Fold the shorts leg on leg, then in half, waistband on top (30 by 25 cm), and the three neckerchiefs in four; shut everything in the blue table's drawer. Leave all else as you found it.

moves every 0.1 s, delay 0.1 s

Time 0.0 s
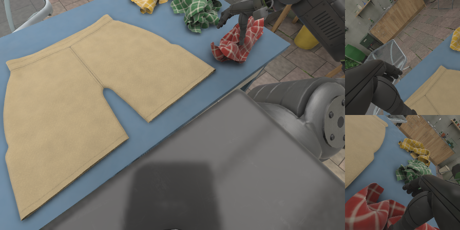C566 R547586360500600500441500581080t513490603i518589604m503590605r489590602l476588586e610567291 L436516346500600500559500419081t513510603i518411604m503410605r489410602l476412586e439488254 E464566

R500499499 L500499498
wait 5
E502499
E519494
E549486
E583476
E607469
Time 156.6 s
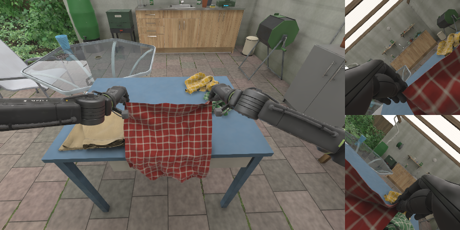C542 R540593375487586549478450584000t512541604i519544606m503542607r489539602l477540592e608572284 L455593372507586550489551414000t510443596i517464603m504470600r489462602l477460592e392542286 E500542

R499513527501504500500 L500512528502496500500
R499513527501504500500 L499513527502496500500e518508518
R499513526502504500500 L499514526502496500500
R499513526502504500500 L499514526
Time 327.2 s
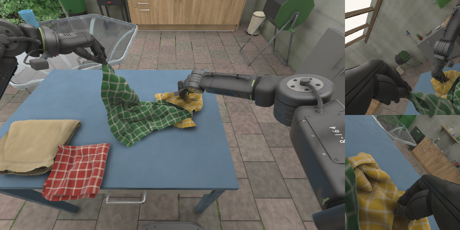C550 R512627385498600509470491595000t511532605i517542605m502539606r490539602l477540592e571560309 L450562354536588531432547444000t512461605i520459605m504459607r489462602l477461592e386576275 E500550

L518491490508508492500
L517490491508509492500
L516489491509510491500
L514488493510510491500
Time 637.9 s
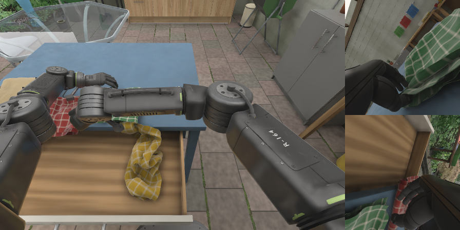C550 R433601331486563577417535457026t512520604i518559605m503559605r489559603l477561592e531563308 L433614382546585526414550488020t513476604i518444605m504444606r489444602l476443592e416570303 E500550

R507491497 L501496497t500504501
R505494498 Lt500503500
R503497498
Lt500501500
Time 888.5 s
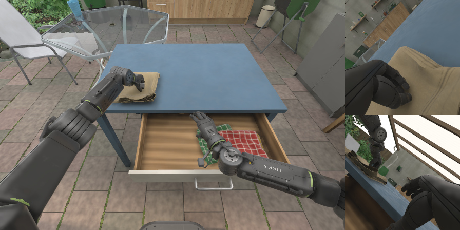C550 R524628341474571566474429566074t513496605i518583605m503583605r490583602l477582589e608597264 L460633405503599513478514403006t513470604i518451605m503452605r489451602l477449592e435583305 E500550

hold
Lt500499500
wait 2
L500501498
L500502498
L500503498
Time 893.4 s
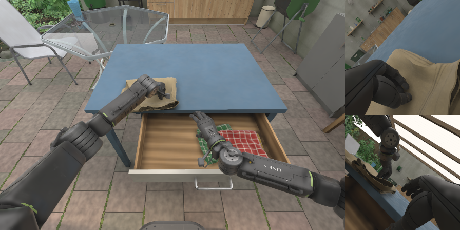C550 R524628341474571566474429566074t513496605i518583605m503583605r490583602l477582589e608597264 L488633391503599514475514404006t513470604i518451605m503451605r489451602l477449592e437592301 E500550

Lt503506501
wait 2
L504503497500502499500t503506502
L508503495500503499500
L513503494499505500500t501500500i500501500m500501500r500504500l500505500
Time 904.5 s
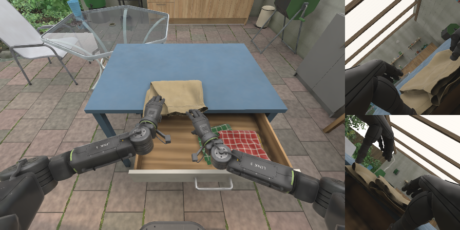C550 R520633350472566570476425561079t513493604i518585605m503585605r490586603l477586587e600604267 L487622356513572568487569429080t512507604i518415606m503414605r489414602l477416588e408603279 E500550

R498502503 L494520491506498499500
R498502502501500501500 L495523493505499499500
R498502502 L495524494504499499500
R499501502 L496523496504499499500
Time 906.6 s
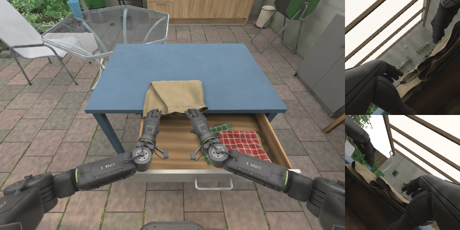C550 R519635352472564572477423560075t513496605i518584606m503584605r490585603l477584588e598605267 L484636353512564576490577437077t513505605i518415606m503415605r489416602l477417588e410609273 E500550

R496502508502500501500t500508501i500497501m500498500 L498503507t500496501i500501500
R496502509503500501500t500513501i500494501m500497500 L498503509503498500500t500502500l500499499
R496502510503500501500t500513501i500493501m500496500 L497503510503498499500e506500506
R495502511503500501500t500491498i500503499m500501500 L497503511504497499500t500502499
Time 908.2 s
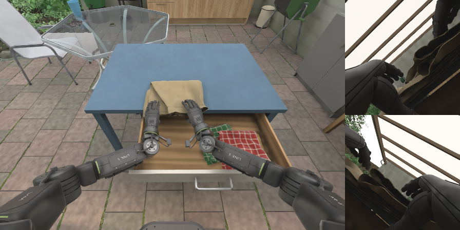C550 R516636370468549581482413545075t513496604i518583606m503583605r490584603l477584588e585609276 L482638372503548588498588452076t513505604i518416606m503416605r489416602l477419589e423611279 E500550

R500498509505500502500 L500498508506498500500
R500497506505500502500 L500496504505498500500
R500495503505500502500 L500493502505499500500
R501492501505500502500 L500490500505500500500
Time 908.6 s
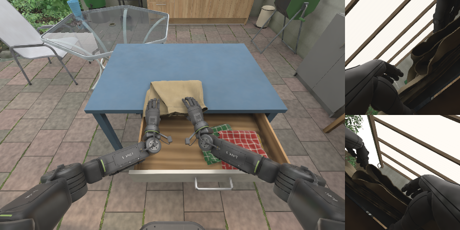C550 R516635373467543584484410540075t513496604i518583606m503583605r490584603l477584588e583608278 L482637374501543590499590457076t513505604i518416606m503416605r489416602l477419589e426611280 E500550

R501490500505500502500 L500488500505500500500
R501489499 L500487499
R500489499503501501500 L500487498503500500500
R500489499 L499488498
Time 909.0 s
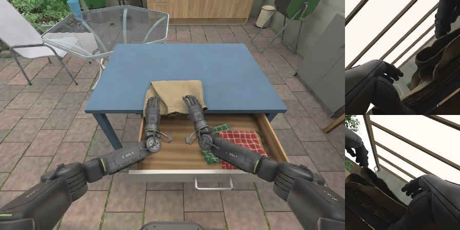C550 R517632373466539586486408536075t513495604i518583606m503583605r490584603l477584588e583608278 L482633374502539592499592461076t513505604i518416606m503416605r489416602l477419589e426611281 E500550

R500491499502500500500 L499489498
R500493499 L500492498501500500500
R500496499
hold
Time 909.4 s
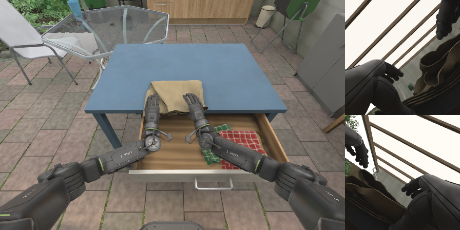C550 R517630373466537586486407535075t513495604i518583606m503583605r490584603l477584588e584608278 L482630374502538593499593462076t513505604i518416606m503416605r489416602l477419589e425611281 E500550

hold
R500497500 L500497499
R500495500 L500495500
R500493500 L499492500
R500492500 L499491500
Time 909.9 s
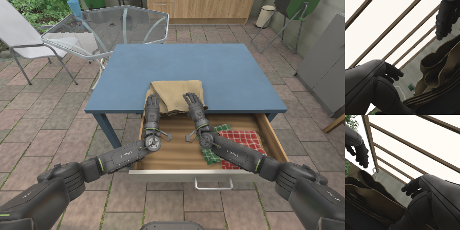C550 R517629374466537586486407535075t513495604i518583606m503583605r490584603l477584588e584607278 L483629374502537593499593463076t513505604i518416606m503416605r489416602l477419589e424610281 E500550

R500492500 L499491500
R500492500t499499500 L500492500e498496504
R500494500 L500494500
hold
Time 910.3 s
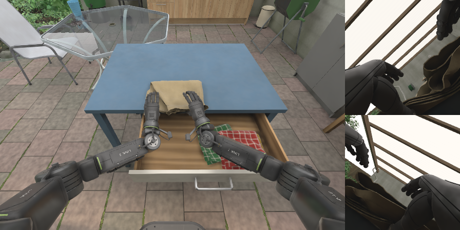C550 R517626374466537586486407535077t512494604i518583606m503583605r490584603l477584588e585607278 L482627374502538593499593462076t513505604i518416606m503416605r489416602l477419589e423609281 E500550

Rt500501500
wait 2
R500500499t500506500i500496500m500495500r500496500l500499501 L500500499t500494500i500504500m500505500r500506500l500505502
R500501499 L500501499
R500502498499500500500t500506500m500495500r500496500l500497501 L500502498499500500500t500494500m500505500r500506500l500506502
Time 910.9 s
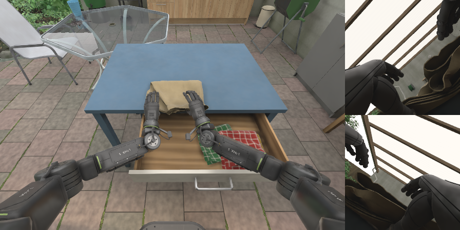C550 R517626374466537586486407535070t513497604i518581606m503581605r490582602l477583588e585607278 L482627374502537593499593463070t513502604i518419606m503419605r489420602l477423591e423609282 E500550

R501502498t500506500i500497499m500495500r500496500l500496502 L500503498t500494500i500503499m500505500r500506500l500505500
R501502498t500506500i500497500m500495500r500496500l500495502 L500503498t500494500i500503500m500505500r500506500l500503500
R501503498t500506500i500496500m500495500r500496500l500495501 L500503498t500494500i500504500m500505500r500506500l499500499
R500503498499500499500t500506500i500495500m500495500r500496500 L500502498499500500500t500494500i500505500m500505500r500506500l499498499
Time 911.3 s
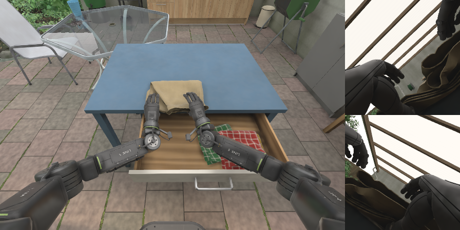C550 R517628374466538586486408536058t513505604i518576605m503574605r490576602l477575591e585607278 L482628374502538592499592462057t513494604i518424606m503426605r489428602l478432593e423610281 E500550

R500503498t500505500m500495500r500496500l500494500 L500502498t500495500m500505500r500505500l499498498
R500502499t499505500i500495500m500495500r500496500l500494500 L499502498t500495500i500504500m500505500r500505500
R501502499499500500500t499505500i500495500m500495500r500496500l500494500 L499502498499500500500t500495500i500505500m500505500r500505500l499496499
R500502499t500505500i500495500m500495500r500495500l500494500 L500503499i500505500m500505500r500505500l500494499
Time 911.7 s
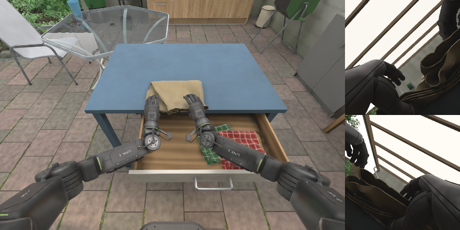C550 R517629374466539586486408537046t513510604i518570605m503567605r490571602l477568591e585607278 L482629374502539592499592461045t513488604i518429605m503432605r489435602l477429592e423610281 E500550

R500502498499500500500t500504500i500495500m500495500r500495500l500494500 L500502499t500496500i500505500m500505500r500504500
R500503498t500504500i500495500m500495500r500495500l500494500 L500503498499500500500t500496500i500505500m500505500r500504500
R501503498t500504500i500495500m500495500r500495500l500495500 L500502498t500496500i500505500m500505500r500504500l500499500
R501503498499500499500t500504500i500495500m500495500r500495500l500495500 L500502498t500496500i500505500m500505500r500504500
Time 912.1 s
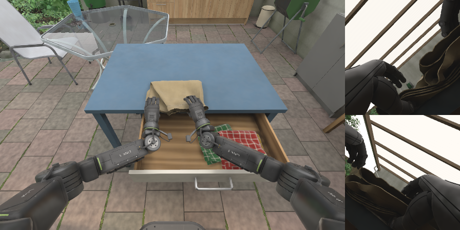C550 R517630373466540585486408537036t513514604i518563605m503561605r490565602l477560591e585608278 L482630373501540591499591460034t513484604i518436605m503439605r489440602l477425591e424610281 E500550

Rt499504500i500495500m500495500r500495500l500495500 L500502498t500496500i500505500m500505500r500504500
R500502499t499504500i500495500m500495500r500494500l500495500 L500503498499500500500i500505500m500505500r500504500
R500502499t499505500i500495500m500495500r500494500l500495500 L500503498t499496500i500505500m500505500r500504500
R500503498499500500500t500505500i500495500m500495500r500494500l500495500 Li500505500m500505500r500504500
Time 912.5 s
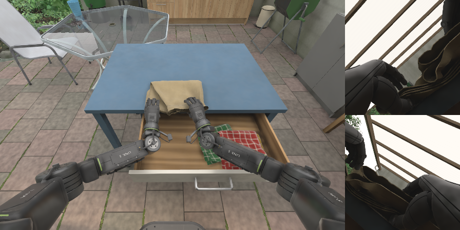C550 R517631373467541585485409538025t513518605i518557605m504555605r490558603l477554592e585608277 L482631373501541591499591459024t513480604i518442605m503445605r489445602l477425592e424610280 E500550

R501502498t500505500i500495500m500495500r500494500l500496500 L499502498499500500500t500496500i500505500m500505500r500504500
R501502498t500506500i500495500m500495500r500494500l500495500 L499502498t500496500i500505500m500505500r500504500
R501502499t500506500i500495500m500495500r500494500l500495500 L499503498t500496500i500506500m500505500r500504500
R500503499499500499500t500506500i500494500m500495500r500494500l500495500 L500503498499500500500t500496500i500506500m500505500r500504500
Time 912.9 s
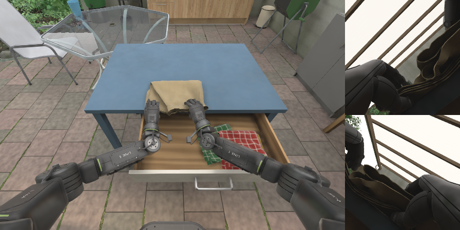C550 R518632373467542585485409539013t513524605i518551606m504549605r490550603l477548592e585608277 L482632373501542591499591458013t513476605i518449606m503451606r490450602l477425592e424611280 E500550

R500503499t499506500i500494500m500495500r500494500l500495500 Lt500496500i500506500m500506500r500504500
R500503499t499507500i500494500m500494500r500494499l500495500 L500502499t500496500i500506500m500506500r500504500
R501502498499500500500t500508499i500493499m500494499r500494499l500495500 L500502499t500495500i500506500m500506500r500504500
R501502498t500504499i500492498m500493499r500495500 L500503498499500500500t500495500i500507499m500506500r500505500
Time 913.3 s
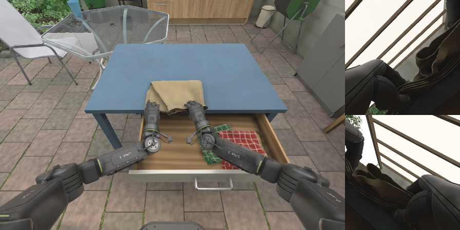C550 R518633373467543584484410540007t513527606i518547607m503545607r490543602l476542592e585608277 L482633373501543590499590457003t513472605i518455606m503457606r490455602l477425592e424611280 E500550

R501503498m500493498r500495500 Lt500494500i500507498m500505499r500505500
Rt501517494i499490496m501494496 Lt500493498i499505498m500505498r500506500
Rt502529488i498484493m501491494 L500502499t502479492i498512495m501509495l500501500
Rt504537481i497479490m501489493 Lt503469484i498518491m502512493
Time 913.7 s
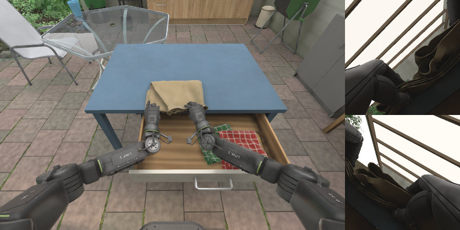C550 R518634373467543584485410540004t513528605i518546606m503544606r489541603l476540592e585608277 L482634372501543590499590457000t512471605i517458605m503458607r489461602l477425592e424611280 E500550

R500501500t504536482 Lt505465481i499520490m502513492l500502500
Rr501494497 Lt505466482
L499500500l500502500
hold
Ll500502500
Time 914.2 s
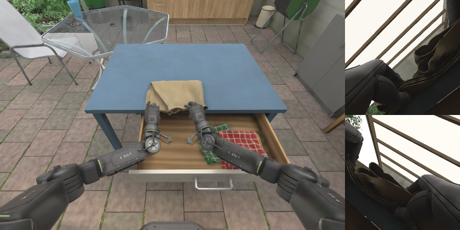C550 R518634373467543584484410540003t513529605i518546606m501544606r489540603l476540592e585608277 L482634372501544590499590456000t513469605i518457606m503457607r489461603l477430592e424611280 E500550

hold
Ll500502500
hold
Ll500502500
R501500497499500499500 L501499497499501500500
R503500494498500499500 L503499494498502500500l500502500
R505499490497500499500 L505498490497503500500
R506499487496501499500 L506498488496504500500l500502500
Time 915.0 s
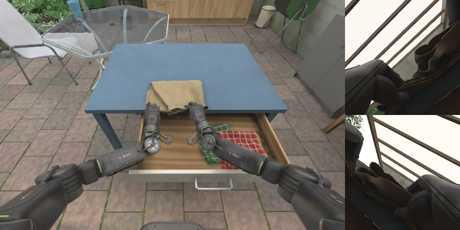C550 R519634372467544583484410541003t513529605i518546606m501544606r489540603l476540592e586608277 L483634371502545589498589455000t513469605i518457606m503457607r489461603l477432592e423611279 E500550

R507499486495501498500 L506498486496504500500
R507499485495500498500 L506498486496505500500l500502500
R506499485495500498500 L505498485495505500500
R505499484495500498500 L505498485495505500500l500502500
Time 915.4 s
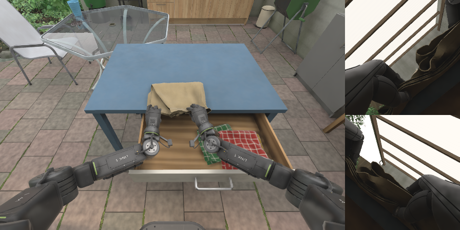C550 R521634367468550581482413546003t513529605i518546606m501544606r489540603l476540592e591608272 L485634367507550587495587451000t513469605i518457606m503458607r489461602l477435592e420611277 E500550

R504500483494500498500 L503499484494505500500
R503499483494499498500 L503499484494506501500l500502500e486495498
R502500484494499497500m503489494 L502499484493506501500e485494498
R502500484494499497500 L501499484493506501500l500502500e486493498
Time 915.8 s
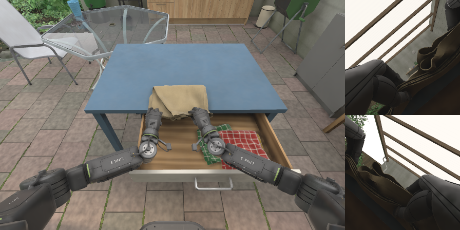C550 R522634362469556577480417552003t513529605i518546606m501543606r489539602l476540592e595607269 L486634361512556582491583445000t513469605i518457606m503458607r489461602l477437592e415610276 E500550

R501500485494499497500 L500500485493505501500e487494497
R501500485494498498500 L501500485494505501500l500502500
R500501485494498498500 L500500485494505501500
R500501486494498498500 L500500486494505501500l501502500
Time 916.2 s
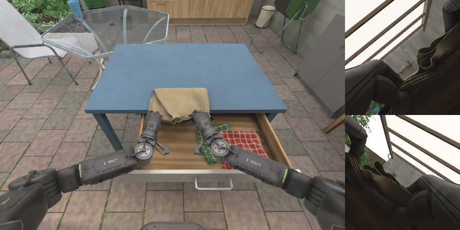C550 R522634357470562572476421557003t513529605i518546606m501543606r489539602l476540592e599605267 L487634356516562577487579440000t513469605i518457606m503458607r489462602l476439592e411608275 E500550

R500501487495499498500 L499501487495505501500
R500501489496499498500 L499501489495504501500l500502500
R500500492 L499501492
R500500495498500499500 L499500495498502500500
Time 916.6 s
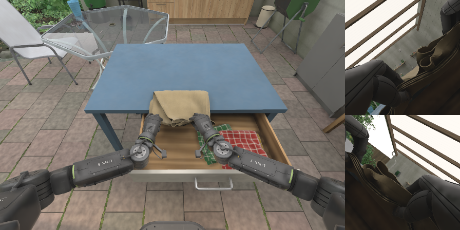C550 R522635353470566569474425561003t514529605i518546606m501543606r489538602l476540592e601603266 L487635353518566572483575436000t513469605i518457606m503458607r489462602l477441592e408606274 E500550

Ll500502500
hold
L500499499
Ll500502500
hold
Ll500502500
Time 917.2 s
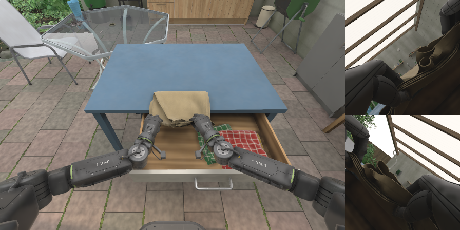C550 R522635353471567568474426562003t514529605i518546606m501543606r489538602l476540592e601603267 L487635352519567572483574435000t513469605i518457606m503458607r489462602l477445592e407606274 E500550

Ll501502500
hold
Ll500502500
hold
Ll500502500
Ll500502500
hold
Ll501502499
Ll501502499
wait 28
R500501496498500499500 L500501496498501501500
R499502493496500498500 L499502492496502501500
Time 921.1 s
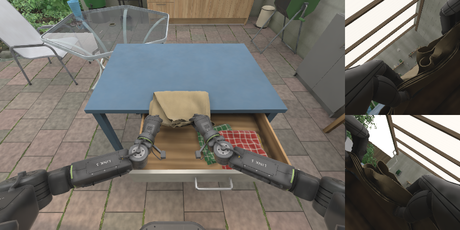C550 R522635353471567568474426562003t514529605i518546606m501543606r489538602l476540592e601603267 L487635352519567572483574435000t513469605i518457606m503458607r490462602l477450591e407606274 E500550

R499503490494499497500 L499503489494503502500
R499504488493499497500 L498504488493503502500
R499505487492499497500 L499505487492504503500
R499506487492500496500 L499506487491504503500
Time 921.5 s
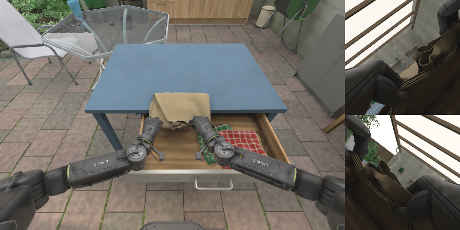C550 R522637349472572563471431566003t514529605i519546606m501543606r489538602l476540592e603601267 L486636349520572567479570431000t513469605i518457606m503458607r490462602l477450591e405605273 E500550

R499506487491499496500 L499507487491505503500
R499508486491499496500 L499507487491505503500
R499508486491499496500t503536481 L499507486491504503500
R499508486491499495500 L499508486490504503500
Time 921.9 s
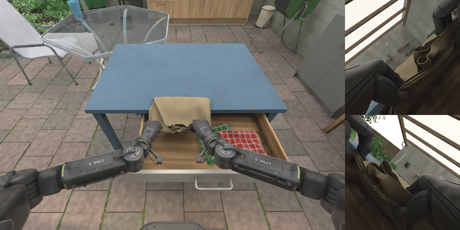C550 R522639345475579556468439572003t514529605i519546606m501543606r489538602l476540592e604599268 L486639345521579558473561426000t513469605i518457606m503458607r490462602l477450591e402602273 E500550

R499508487491499495500e502491509 L499509486490504503500
R499509487491499496500e502491509 L499509487491504503500
R499510487491499496500 L499509488491503504500
R499510487491500496500 L499509488491503504500
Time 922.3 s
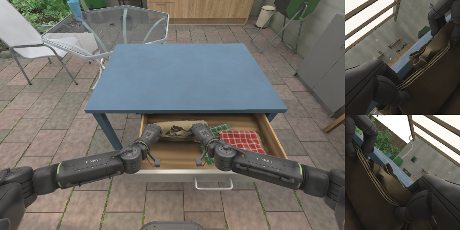C550 R522643341478586547464448578003t514529605i519546606m501543606r489538602l476540592e605596270 L486643340520585548468552421000t514468605i518457606m503458607r490462602l477450591e400600274 E500550

R499510488492499496500 L500510488491503504500e498492507
R499509489492499496500 L500509489492503503500
R499509491493499496500 L500509490493502503500
R499508492493500497500 L500508491494502502500
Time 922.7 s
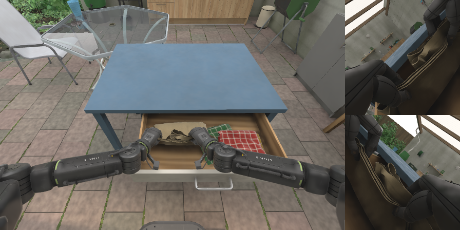C550 R521646337482590538461457582003t514529605i519546606m501543606r489538602l476540592e605595272 L486646336517590539463543417000t514468604i518457606m503458607r490462602l477450591e400598276 E500550

R500505494 L499506494496501502500
L499503497497501501500
hold
L500499499
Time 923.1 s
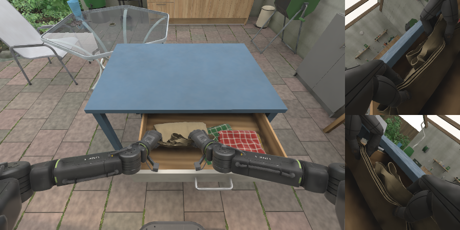C550 R521648335484593534461462584003t514529605i519546606m501543606r489538602l476540592e605595272 L486648335516593534461538416000t514468604i518457606m503458607r490462602l477450591e400597276 E500550

hold
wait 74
R500502497499499499500 L500502497499500501500
R500504495497499498500 L500504495497501501500
R500506493495499497500 L500506493496501502500
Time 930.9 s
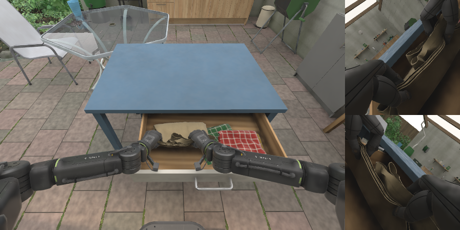C550 R521649335484593533460463584003t514529605i519546606m501543606r489538602l476540592e605594273 L486649334516593533461537416000t514468604i518457606m503458607r490462602l477450591e400597276 E500550

R500508492494499497500 L500507492495502502500
R499509492494499497500 L500509492494502503500
R499510492494499496500 L500510491493502503500
R500510492493499496500 L500511492493502504500
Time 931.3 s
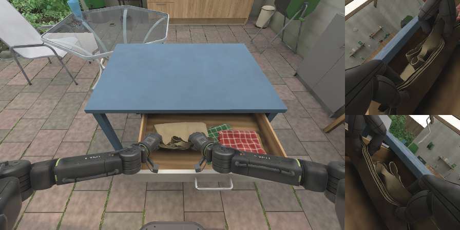C550 R521652332486595527458470586003t514529605i519546606m501543606r489538602l476540592e604594274 L486652332514595527458531414000t514468604i518457606m503458607r490462602l477450591e400597277 E500550

R500511493493500496500 L500511492493502504500
R500512493493500496500 L500511493493502504500
R499512494493499496500 L500511493492501503500
R499511494493499496500 L500511495493501503500
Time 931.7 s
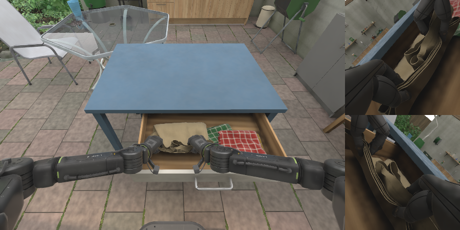C550 R521656330491598519457478587002t514529605i519546606m501543606r489538602l476540592e603594275 L486656329510598519455522413000t514468604i518457606m503458607r490462602l477450591e401597279 E500550

R500510495493499497500 L500511496493501503500
R500510496494499497500 L500510496494501503500
R500509497495499497500 L500509496495501503500e505497508
hold
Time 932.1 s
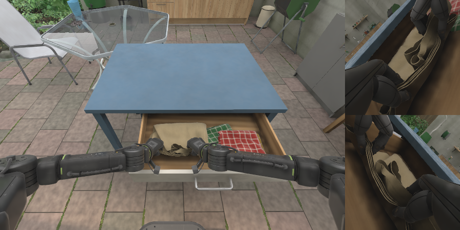C550 R521660328494599512455487588002t514529605i519546606m501543606r489538602l476540592e601594277 L486659328507599511454513412000t514468604i518456606m503458607r490462602l477450591e403596281 E500550

R500502498498500499500 L500502499498500501500
L500500499
hold
hold
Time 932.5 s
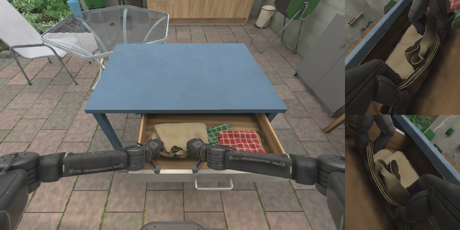C550 R521660328495599510454489588002t514529605i519546606m501543606r489538602l476540592e601594278 L486661327506599509453511412000t514468604i518457606m503458607r490462602l477450591e403596282 E500550

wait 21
R501499499t503533484i498481492m503492496r501499499l500502501 L499499498t503471485i498518491m502511494r499498501l500498501
R501499498t500515494i499497498m501503499r499511502l497512502 L499498498t501489495i500502498m500496498r498487502l499494501
R502498497t499490499i500517500m500520500r499525502l499523502 L498497497t499514500i500482500m501477500r499473501l501487502
R501497497t498479499i501523499m501523500r499528501l501527499 L498497497t499525501i499477500m501475500r500471500l501486501
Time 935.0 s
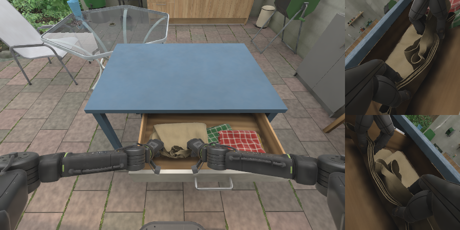C550 R521660327495599510454489588009t515529604i518551607m502550606r489549604l474552594e601594278 L485660327506599509453511412004t514468603i518451606m502451606r488449604l476442593e403595282 E500550

R501496497t498475499i500522497m502519499r501518499l502519498 L498497497t498528501i499478499m501479499r501484499l501488499
R501496497t498480498i500512498m501512499r501509498l502510498 L499497497500501500500t499515500m501489499r501491498l500490498
R501497496t499487498i500503499r501506499l501505499 L499497496m501495499r501496499
R501497496t499494499i500499501m500502500 L499497496
